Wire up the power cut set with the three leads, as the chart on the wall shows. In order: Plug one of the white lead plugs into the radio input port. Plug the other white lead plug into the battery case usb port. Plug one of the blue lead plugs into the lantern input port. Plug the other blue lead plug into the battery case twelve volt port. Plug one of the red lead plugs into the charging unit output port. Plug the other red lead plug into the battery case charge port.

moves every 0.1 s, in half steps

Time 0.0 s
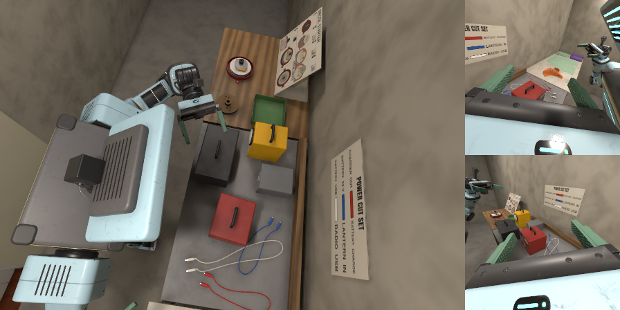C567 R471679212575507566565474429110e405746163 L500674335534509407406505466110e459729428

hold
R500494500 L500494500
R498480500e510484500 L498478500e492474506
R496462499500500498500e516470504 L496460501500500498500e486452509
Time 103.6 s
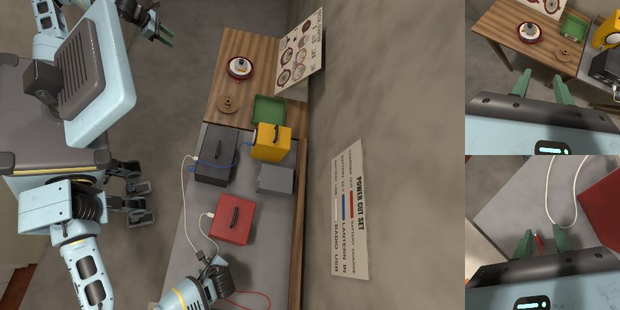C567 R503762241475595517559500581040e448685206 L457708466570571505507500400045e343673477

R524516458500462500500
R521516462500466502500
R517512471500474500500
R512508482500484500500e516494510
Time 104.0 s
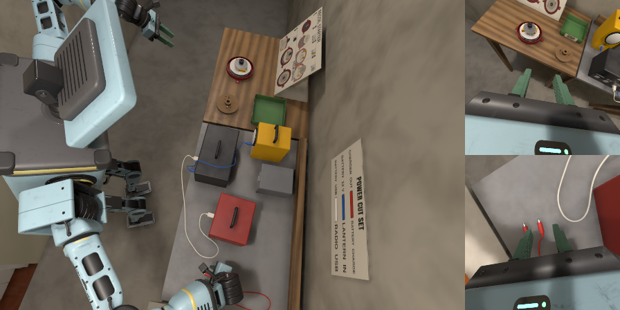C567 R507765233471595512537500593040e453686209 L457708466570571505507500400045e343673477

R506502491500492500500
hold
hold
hold
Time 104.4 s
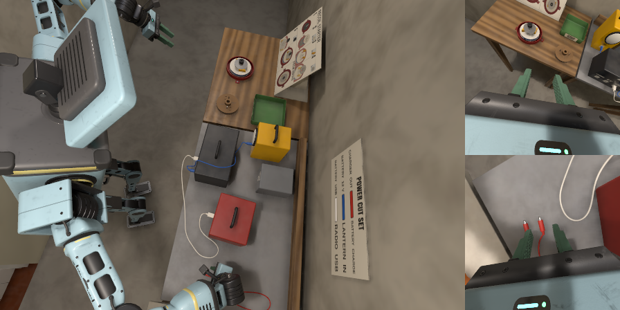C567 R508766232471595511533500594040e454685210 L457708466570571505507500400045e343673477

hold
R498506500498500500482
R496514499
R492526498500498500500
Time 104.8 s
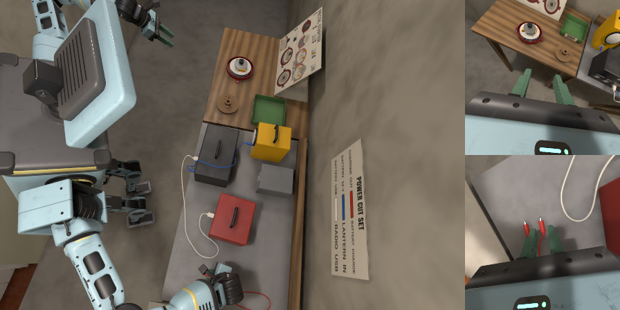C567 R508768232471595510533501594022e454685210 L457708466570571505507500400045e343673477

R492534498
R493536496
R497532497
R498526500
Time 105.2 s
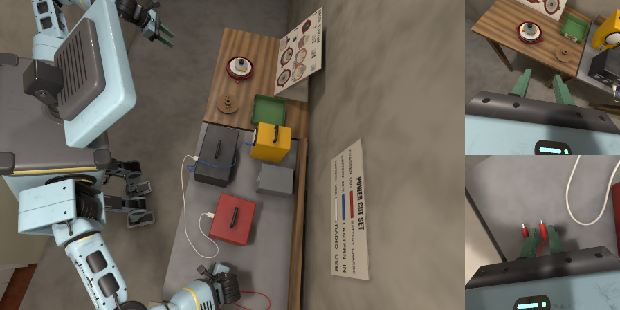C567 R506775231471595510533500595022e455687210 L457708466570571505507500400045e343673477

R500520500
R500514500
R500510500
hold
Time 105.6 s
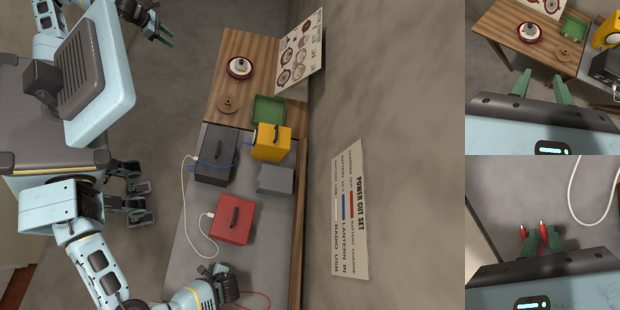C567 R506777231471595510533500595022e456687211 L457708466571571505507500400045e343673477

hold
R500506500500498500478
hold
hold
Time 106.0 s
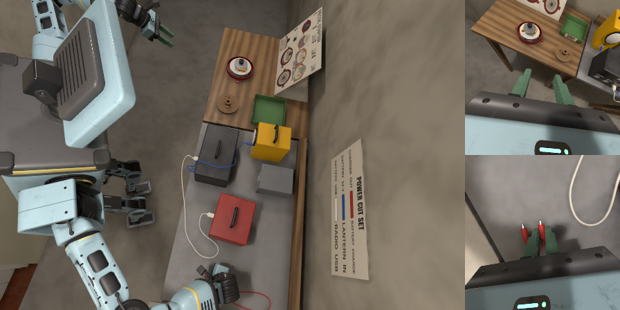C567 R506777231471595509532501595012e456687211 L457708466571571505507500400045e343673477

hold
hold
hold
hold
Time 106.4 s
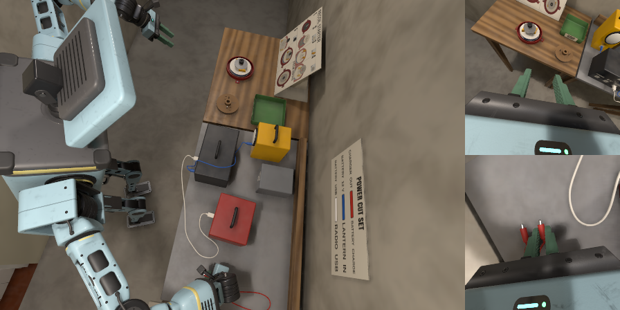C567 R506777231470595509532501595012e456687211 L457708466570571505507500400045e343673477

R501478504502502499500
R507452506502504500500
R522444509500516500500
R539456517500528500500
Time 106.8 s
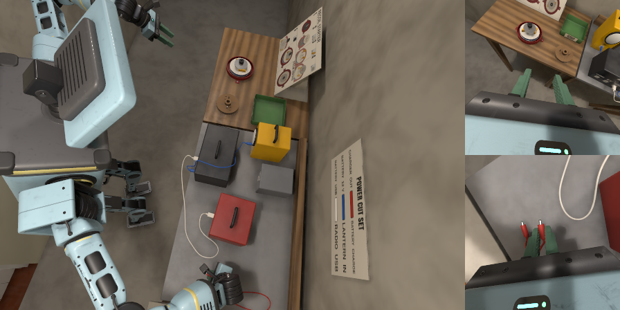C567 R508769232471595511537500593012e455686210 L457708466571571505507500400045e343673477

R552466522500534500500
R558472524500538502500
R563476521500538500500
R567476520500538500500
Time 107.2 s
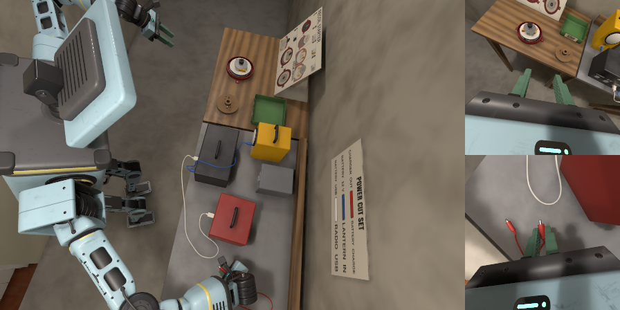C567 R522762237476595519563501577012e462685215 L457708466570571505507500400045e343673477

R569476520500538500500
R567476520500538500500
R565478519500538500500
R563478519500538500500
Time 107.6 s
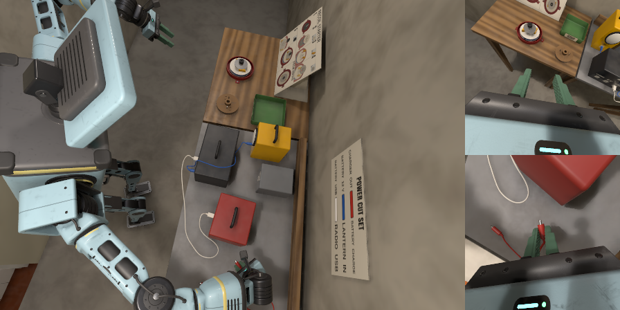C567 R535758241481595524580501559012e471685224 L457708466570571505507500400045e343673477

R559478522500538498500
R554480523500540498500
R551482526500540500500
R548482530500538500500
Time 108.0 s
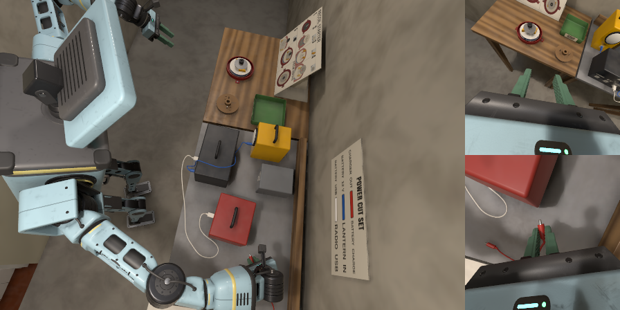C567 R547754246489595529594501533012e477685232 L457708466570571505507500400045e343673477

R543484537500538500500
R541486543500538500500
R540486550500538500500
R538488558500538500500
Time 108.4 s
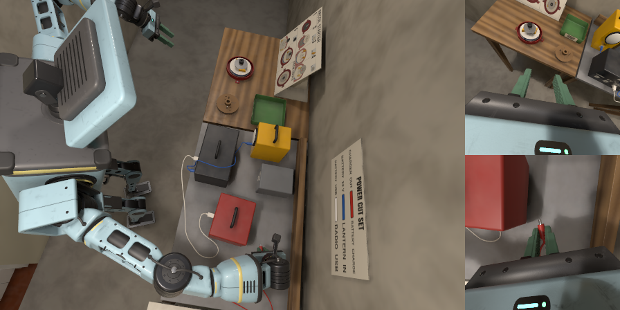C567 R557750256499595530600501502012e481685238 L457708466570571505507500400045e343673477

R534490563500538500500
R534492567500538500500e512488527
R530492573502538500500e514482530
R528492574502538500500
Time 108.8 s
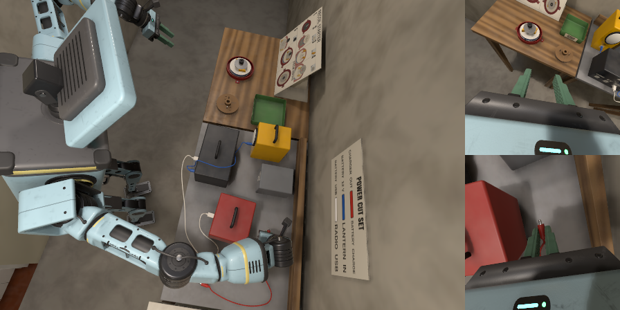C567 R564748271507595530596501474012e484682244 L457708466570571505507500400045e343673477

R522494573500538500500
R518494572500538500500
R514496565500540500500
R511494560500540500500
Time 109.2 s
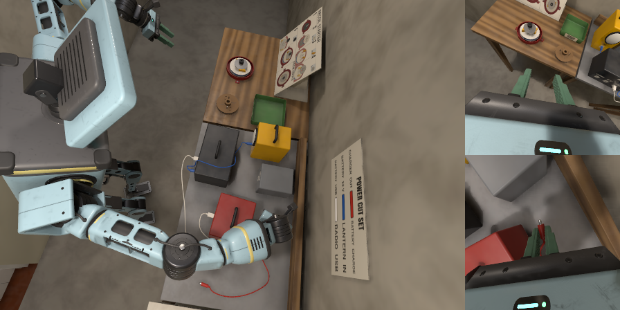C567 R568747286516595526585501447012e487679250 L457708466570571505507500400045e343673477

R503492556500538500500
R498494551500538500500
R493494546502538500500
R486496542502540500500
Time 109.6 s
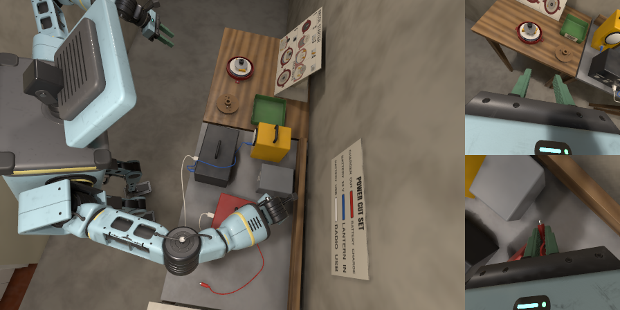C567 R567746297523595521567501425012e487674253 L457708466570571505507500400045e343673477

R476496542500540500500e498478501
R468496542500538502500e498486500
R460498546501538502500e498484501
R456500547502538500500e501488504
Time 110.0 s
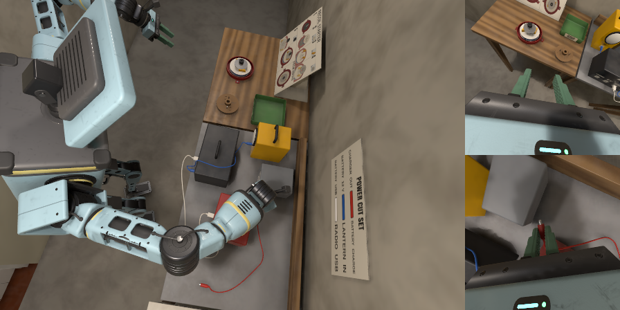C567 R560745306528595514543501410012e487670253 L457708466570571505507500400045e343673477

R450500554500540500500e503488513
R445502559500540502500e505486524
R442502563500540502500e507478539
R444506563500540502500e508478547
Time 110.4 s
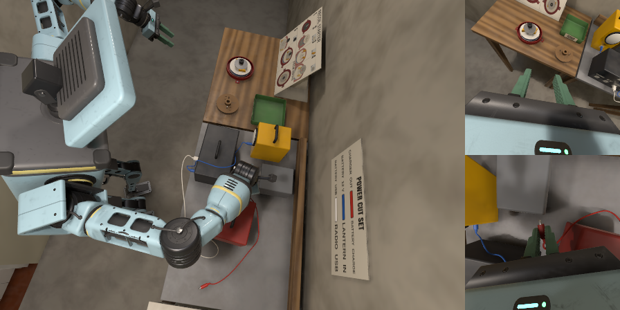C567 R549746319530595505515500401012e487666258 L457708466570571505507500400045e343672477

R448512564500540502500e508498543
R456510566502538500500e511508548
R466516558502534500500
R478518548500530500500
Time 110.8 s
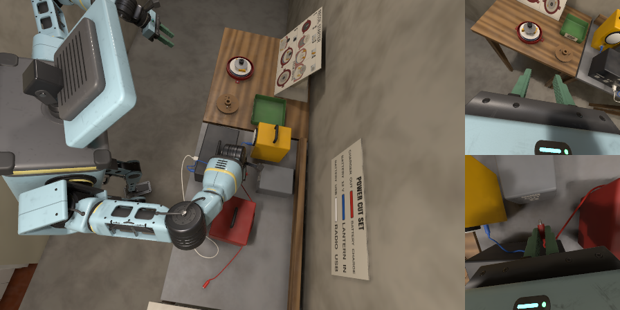C567 R541749330531595498492501400012e490667269 L457708466570571505507500400045e343673477

R500518527500518500500
R512520509
R513512497502502500500
hold
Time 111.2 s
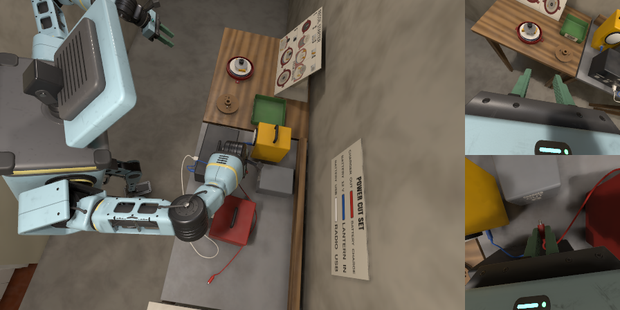C567 R542752334531595496483501401012e491669274 L457708466570571505507500400045e343673477

R500500500500500500500
hold
hold
hold
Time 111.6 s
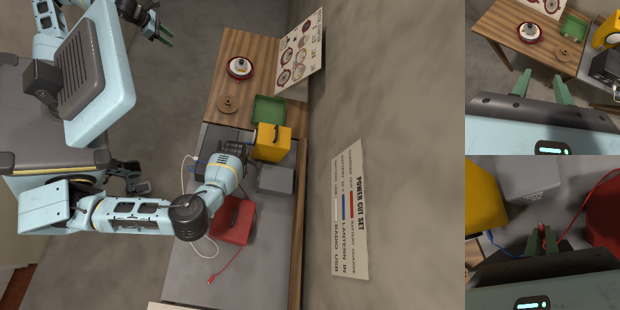C567 R542752334531595496483501401012e491669274 L457708466570571505507500400045e343673477

R506510499
R513520499
R519528498
R521530499
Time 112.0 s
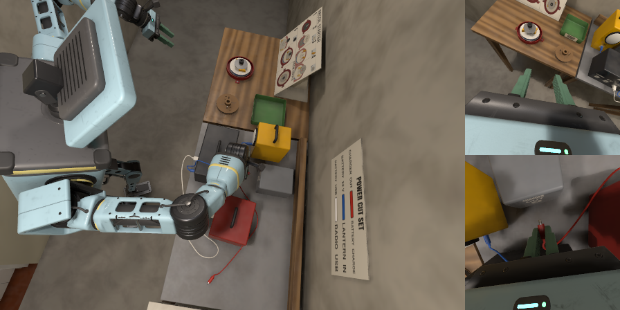C567 R545756334530595496483501401012e491672275 L457708466570571505507500400045e343673477

R519534498500498500500
R521532499
R521532499
R520532501
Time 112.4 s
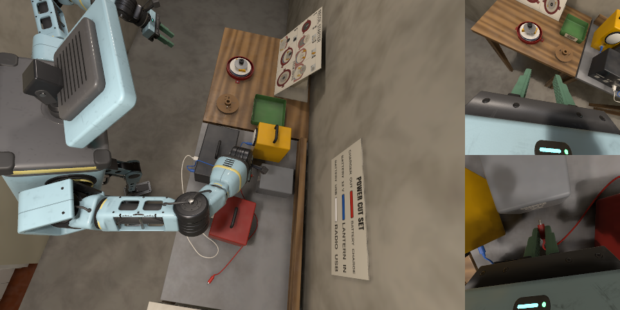C567 R549763333530595496484501401012e492678278 L457708466570571505507500400045e343673477

R518532500
R518528500
R517520498500498498500
R515514497
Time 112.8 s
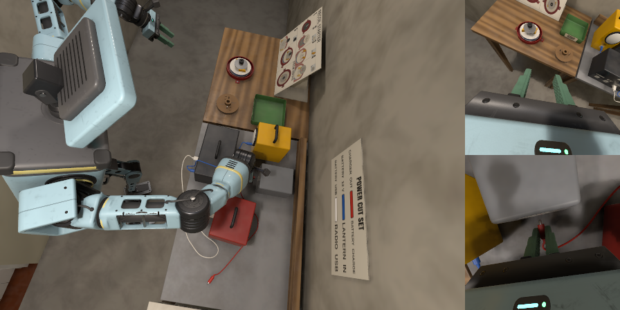C567 R553769333531595496485501401012e492683280 L457708466570571505507500400045e343673477

R513506497
R513502499
R513500499
R513500499
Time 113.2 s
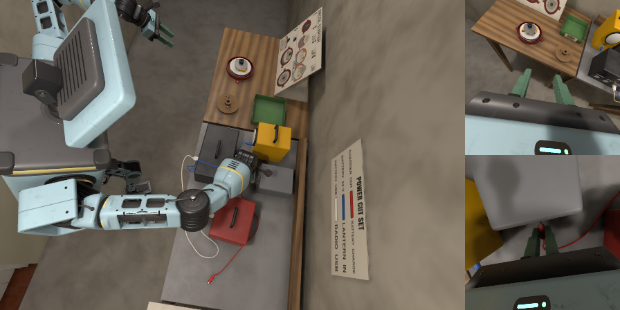C567 R555769333530595496485501401012e492685281 L457708466571571505507500400045e343673477

R517500498500500500500
R522502495500500502500
R524502495
R524502495500500500500
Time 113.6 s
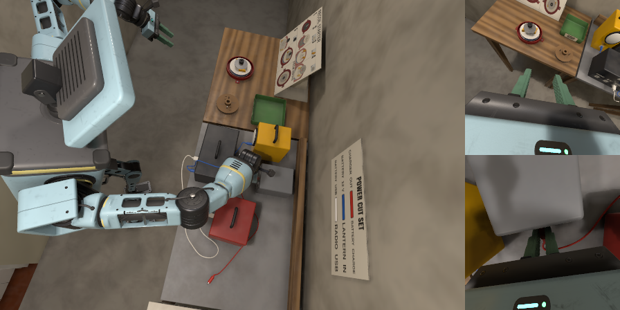C567 R557769333528596496485501401012e492686283 L456708466571571505507500400045e343673477

R517502496
R517502496
hold
hold
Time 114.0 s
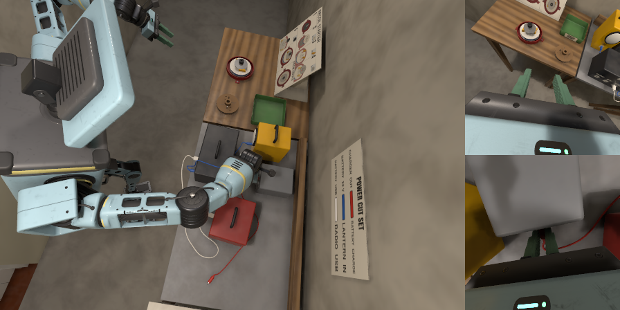C567 R557769333527596496485500401012e492687284 L456708466571571505507500400045e343673477

R509502498500500498500
R502502499
R500502500500500500500
R496500499
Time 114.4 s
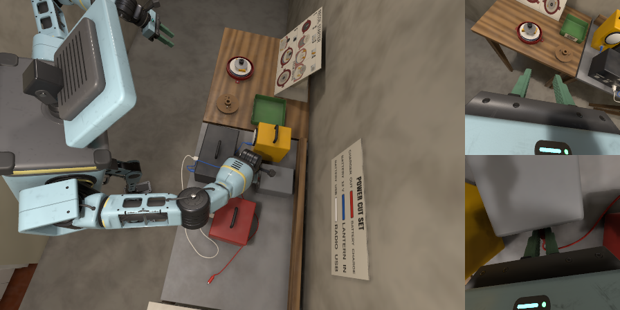C567 R557769333528596496485500401012e492686283 L457708466570571505507500400045e343673477

hold
hold
hold
R496502501500500502514
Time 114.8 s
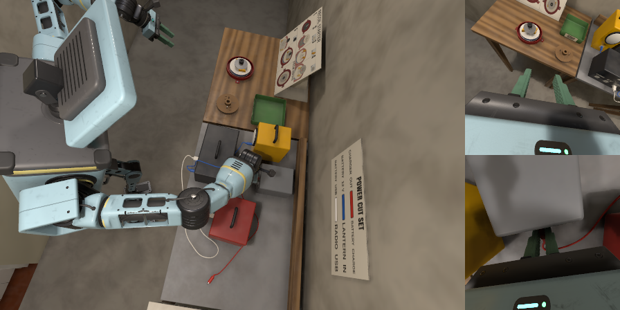C567 R557769333528596496485501401012e492686283 L457708466570571505507500400045e343673477

hold
hold
hold
hold
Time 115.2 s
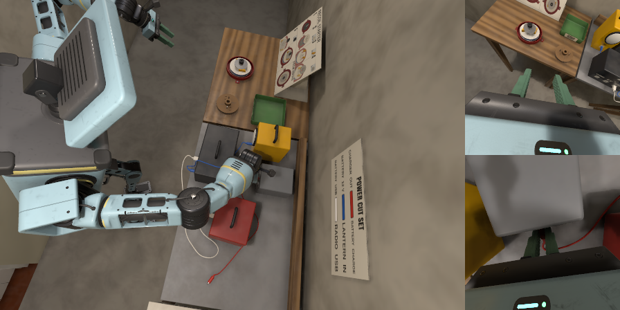C567 R557769333528596496485500401017e492686283 L457708466570571505507500400045e343673477

hold
hold
hold
hold
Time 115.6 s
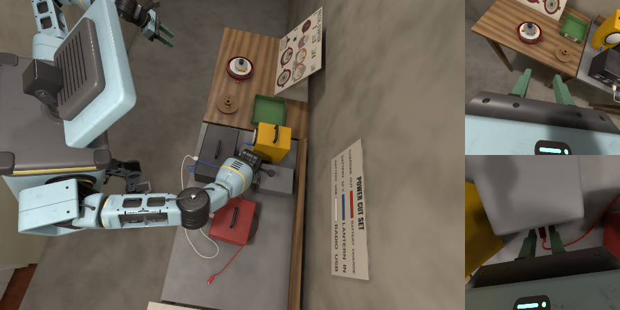C567 R556769333527596496485500401026e492686283 L457708466570571505507500400045e343673477

hold
R498488500
R492472500
R485448501
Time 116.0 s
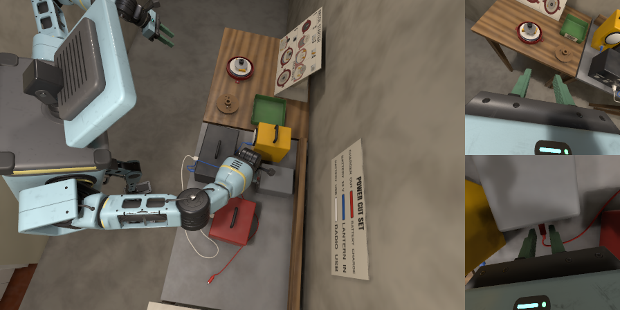C567 R555765333527596496485500401026e492684282 L457708466570571505507500400045e343673477

R482432498499500498515e497444479
R483426477
R485428451499502496500
R491434426499502494500
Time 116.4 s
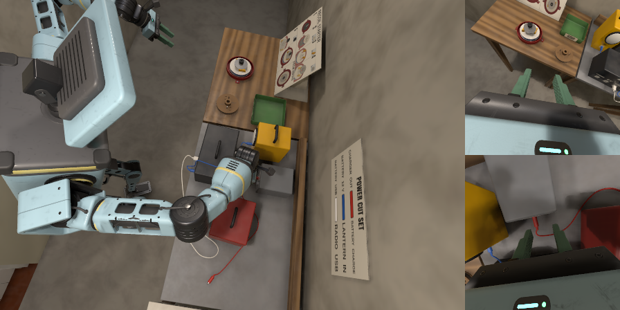C567 R552750326530595495484500401041e491672273 L457708466570571505507500400045e343673477

R495436415498500491500
R495440408498500489500
R493444408498502489500
R494450402498502491500
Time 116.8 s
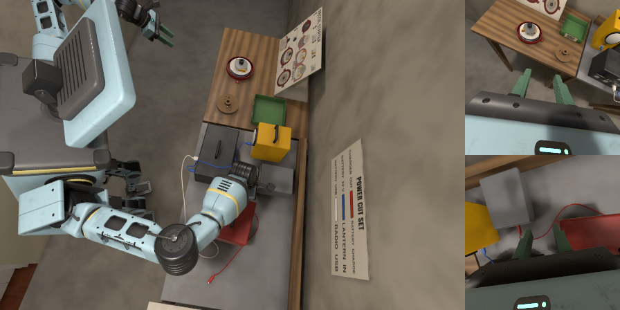C567 R550737307538592494484500401041e485664254 L457708466571571505507500400045e343673477

R493456400498502491500e461494411
R494466396498500489500e456508408
R492470393496500489500e451508412
R490474393496502491500
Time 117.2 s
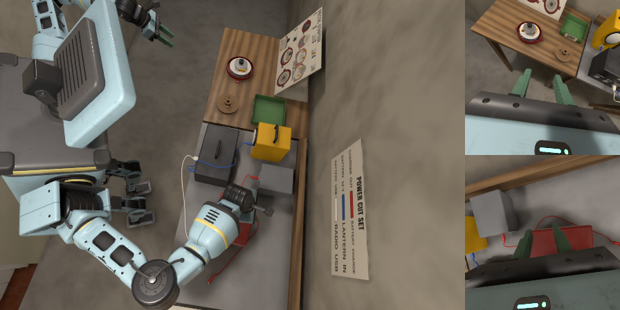C567 R549729284544589492484500401041e475664234 L457708466570571505507500400045e343673477

R492470395498502489500e441528417
R492472393498502489500
R492474395498502491500
R492476412498500491500
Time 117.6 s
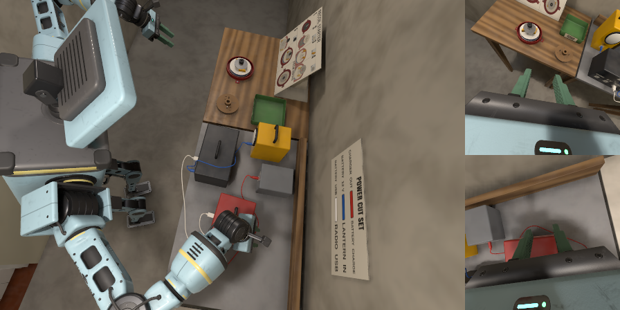C567 R547723262551586491482500402041e462670217 L457708466571571505507500400045e343673477

R494484437497500493500
R498492467
R500498490
hold
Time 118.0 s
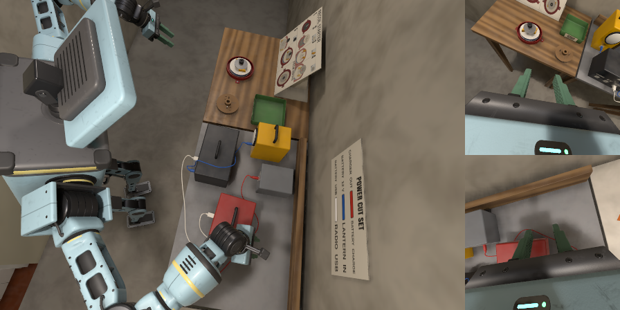C567 R546722256552585491483500402041e457673212 L457708466570571505507500400045e343673477

hold
R500500500
hold
hold
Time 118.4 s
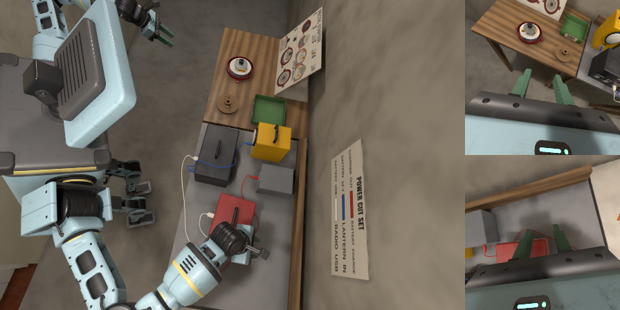C567 R546722256552585490483500402041e457673213 L457708466570571505507500400045e343673477

R499504498500506500500
R494508492500512500500
R488516489502522500500
R483522484502530500500
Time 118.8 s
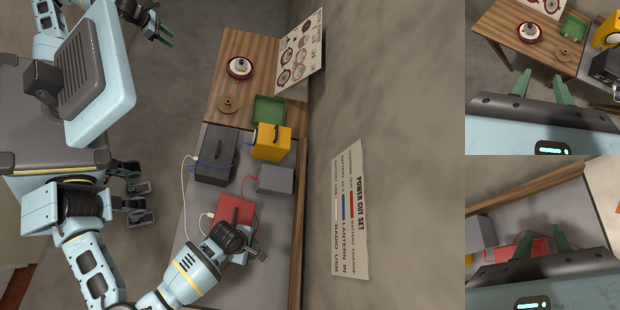C567 R544724254551585485471500404041e457673213 L457708466570571505507500400045e343673477

R482526481500536502500
R480528479500538502500e507496506
R480528481500538502500e507494506
R480528481500538500500e509500506
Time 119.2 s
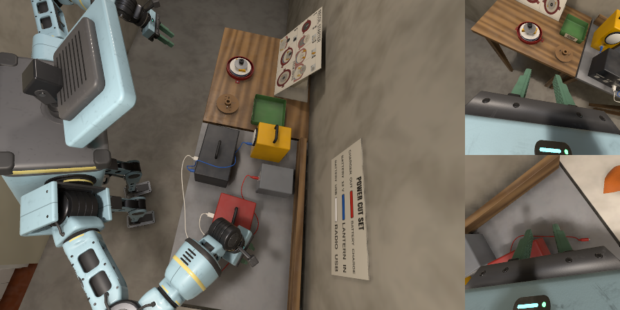C567 R540730250544585471446500416041e458673214 L457708466570571505507500400045e343673477

R478530480500538502500e509502506
R478528480501538502500e511506507
R478526480502538500500e510514502
R478528480500538500500
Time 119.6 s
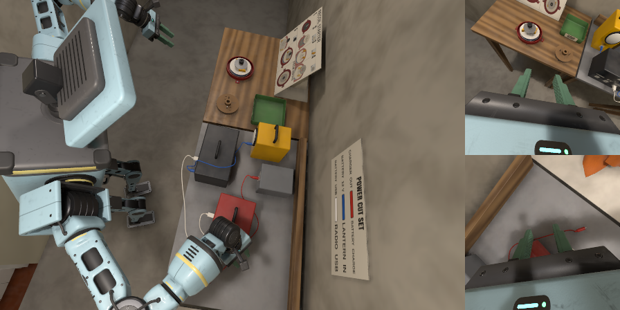C567 R536735246536585462427500432041e460674215 L457708466570571505507500400045e343673477

R476528480500538500500
R478528480501538502500
R477528482501538502500
R477528482500540502500
